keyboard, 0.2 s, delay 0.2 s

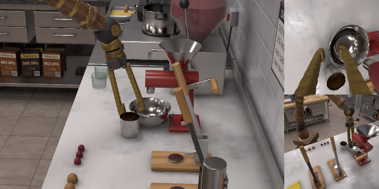R -28 818 1594, 28 96 -1, 96 -28 -3, 50. Camera 875, 1 43 90, 100 -1 0

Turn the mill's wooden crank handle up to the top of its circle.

> a14 r32 s1
